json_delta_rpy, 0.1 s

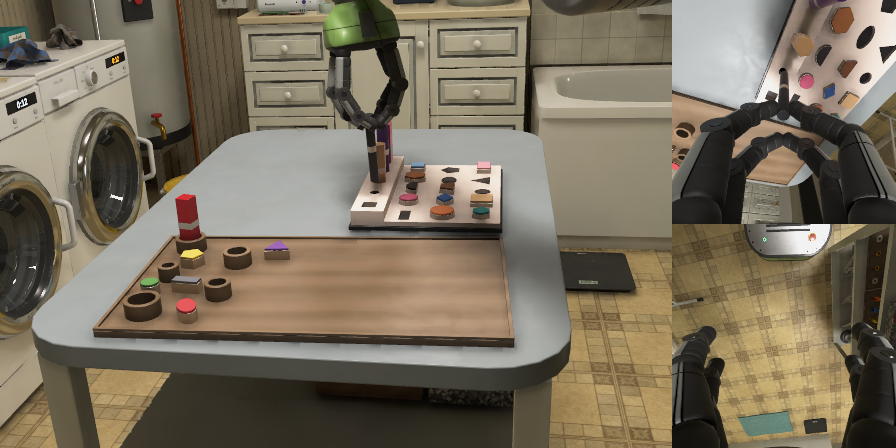R 388 -28 127, 0 0 -100, 0 100 0, 126, tips 18 -74 147, 18 74 147, -18 74 147, -18 -74 147. L 461 551 136, -10 -14 -98, 54 -84 6, 7, tips 19 10 146, 18 -12 146, -18 -6 146, -18 5 146. Base. Camera -523 235 401, 87 33 -37, 34 -94 -5

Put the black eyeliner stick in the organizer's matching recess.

{"left": {"position": {"x": -5.1, "y": 1.0, "z": -4.9}, "rotation": {"roll": -1.1, "pitch": -3.0, "yaw": 0.0}, "grip": 0.00}}
